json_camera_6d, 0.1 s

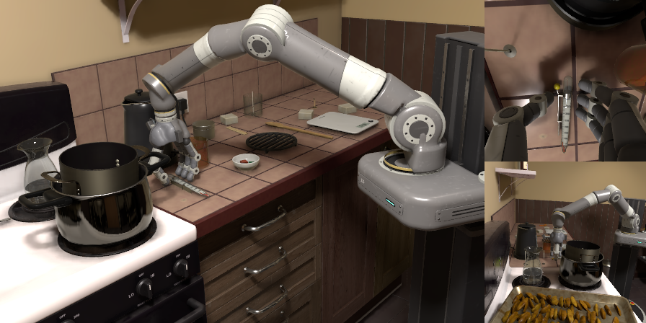R -198 40 1645, 9 91 40, 77 -31 55, 42, tips 0 -33 176, 30 32 179, 0 32 178, -30 33 178. Base. Camera 1575, -5 -93 -37
{"arm": {"position": [-0.198, 0.040, 1.645], "rotation": [-0.631, -0.261, 0.730, 0.771, -0.314, 0.554], "gripper": 0.042, "thumb": [0.000, -0.033, 0.176], "index": [0.030, 0.032, 0.179], "middle": [0.000, 0.032, 0.178], "ring": [-0.030, 0.033, 0.178]}, "base": [0.000, 0.000, 0.000]}

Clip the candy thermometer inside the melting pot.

{"arm": {"position": [-0.198, 0.041, 1.645], "rotation": [-0.631, -0.261, 0.731, 0.770, -0.322, 0.550], "gripper": 0.033, "thumb": [0.000, -0.029, 0.177], "index": [0.030, 0.026, 0.178], "middle": [0.000, 0.026, 0.178], "ring": [-0.030, 0.027, 0.178]}, "base": [0.000, 0.000, 0.000]}
